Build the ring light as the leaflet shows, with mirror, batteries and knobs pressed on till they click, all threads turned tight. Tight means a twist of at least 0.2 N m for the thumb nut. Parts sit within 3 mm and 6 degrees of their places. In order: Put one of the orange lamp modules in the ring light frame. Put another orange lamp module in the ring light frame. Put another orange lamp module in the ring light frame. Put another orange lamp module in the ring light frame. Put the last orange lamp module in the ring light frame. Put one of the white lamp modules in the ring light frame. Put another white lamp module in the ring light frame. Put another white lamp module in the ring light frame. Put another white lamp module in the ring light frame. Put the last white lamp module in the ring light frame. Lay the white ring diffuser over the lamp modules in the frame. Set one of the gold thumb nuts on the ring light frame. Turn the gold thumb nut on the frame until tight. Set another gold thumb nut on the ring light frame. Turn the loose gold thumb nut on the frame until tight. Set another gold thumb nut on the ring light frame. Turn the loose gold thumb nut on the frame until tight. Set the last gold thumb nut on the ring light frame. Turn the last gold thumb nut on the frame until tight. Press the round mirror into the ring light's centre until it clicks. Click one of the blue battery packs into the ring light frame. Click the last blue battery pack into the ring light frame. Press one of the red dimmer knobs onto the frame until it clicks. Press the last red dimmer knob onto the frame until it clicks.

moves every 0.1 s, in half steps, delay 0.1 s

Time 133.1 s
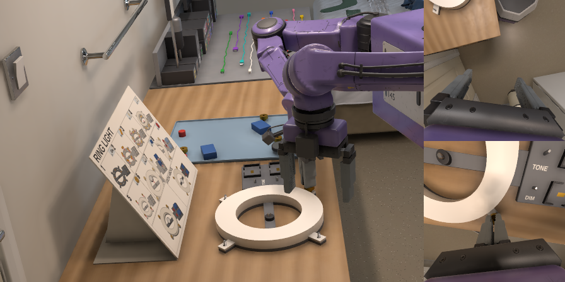C525 R531711625501600500462500593008e521640707 L523652508500600500587500451094e605601491

R500500500500372500500
R500500500498372501500e504518501
R500500500498378501500
R500500500500412500500
R500500500500454500500
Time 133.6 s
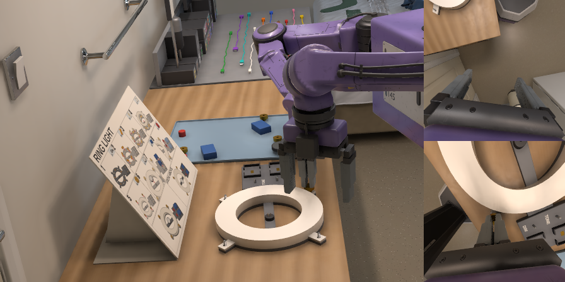C525 R531711625500600500403500525008e521644707 L523652508500600500587500451094e605601491

hold
hold
hold
R501506502500500500500
R501512502500506500500
R500512500500542500500e500506500
